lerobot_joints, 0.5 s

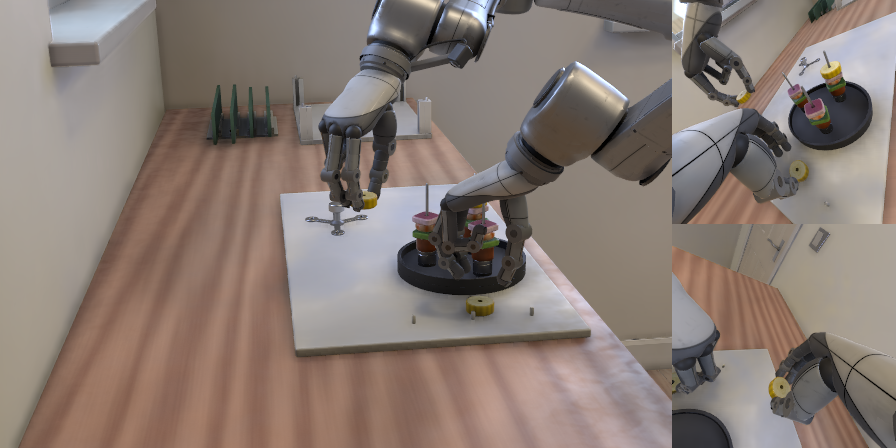R joints 96 45 -85 97 81 -48 35, 715 8 143, 2 0 -100, 71 71 1, 27, tips 15 29 134, 26 72 136, 7 72 135, -11 45 61. L joints 103 62 -112 129 48 -37 74, 584 88 66, 0 0 -100, -79 61 0, 40, tips 14 -23 134, 26 -79 135, 7 -79 135, -11 -44 71. Torso joints 625. Base. Camera 824 1085 473, -7 -94 -32, -100 8 -3
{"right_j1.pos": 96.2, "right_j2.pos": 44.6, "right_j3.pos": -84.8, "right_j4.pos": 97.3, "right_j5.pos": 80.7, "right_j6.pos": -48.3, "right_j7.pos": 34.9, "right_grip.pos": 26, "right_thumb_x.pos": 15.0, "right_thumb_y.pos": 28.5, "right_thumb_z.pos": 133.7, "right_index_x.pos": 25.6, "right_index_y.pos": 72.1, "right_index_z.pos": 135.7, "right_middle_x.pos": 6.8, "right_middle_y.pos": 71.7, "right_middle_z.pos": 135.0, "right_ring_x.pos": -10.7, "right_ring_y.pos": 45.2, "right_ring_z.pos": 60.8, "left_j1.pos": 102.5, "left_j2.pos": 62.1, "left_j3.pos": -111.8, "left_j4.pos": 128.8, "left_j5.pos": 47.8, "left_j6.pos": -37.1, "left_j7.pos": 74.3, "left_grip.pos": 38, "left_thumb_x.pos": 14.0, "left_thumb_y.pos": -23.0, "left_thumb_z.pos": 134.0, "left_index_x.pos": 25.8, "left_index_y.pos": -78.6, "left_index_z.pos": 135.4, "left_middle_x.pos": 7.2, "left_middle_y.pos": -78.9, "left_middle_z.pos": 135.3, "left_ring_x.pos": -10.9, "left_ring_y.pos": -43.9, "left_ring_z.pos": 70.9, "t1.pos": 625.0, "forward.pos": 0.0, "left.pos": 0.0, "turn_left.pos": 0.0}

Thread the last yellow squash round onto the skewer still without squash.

{"right_j1.pos": 97.0, "right_j2.pos": 57.9, "right_j3.pos": -84.0, "right_j4.pos": 117.0, "right_j5.pos": 78.4, "right_j6.pos": -50.4, "right_j7.pos": 42.9, "right_grip.pos": 12, "right_thumb_x.pos": 15.4, "right_thumb_y.pos": 39.5, "right_thumb_z.pos": 131.4, "right_index_x.pos": 24.5, "right_index_y.pos": 66.8, "right_index_z.pos": 134.2, "right_middle_x.pos": 6.2, "right_middle_y.pos": 67.7, "right_middle_z.pos": 133.1, "right_ring_x.pos": -10.6, "right_ring_y.pos": 47.1, "right_ring_z.pos": 60.0, "left_j1.pos": 102.6, "left_j2.pos": 62.1, "left_j3.pos": -111.8, "left_j4.pos": 128.7, "left_j5.pos": 47.9, "left_j6.pos": -37.1, "left_j7.pos": 74.2, "left_grip.pos": 38, "left_thumb_x.pos": 13.9, "left_thumb_y.pos": -23.1, "left_thumb_z.pos": 133.9, "left_index_x.pos": 25.8, "left_index_y.pos": -78.7, "left_index_z.pos": 135.4, "left_middle_x.pos": 6.7, "left_middle_y.pos": -78.5, "left_middle_z.pos": 135.2, "left_ring_x.pos": -10.9, "left_ring_y.pos": -43.9, "left_ring_z.pos": 70.4, "t1.pos": 624.5, "forward.pos": 0.0, "left.pos": 0.0, "turn_left.pos": 0.0}
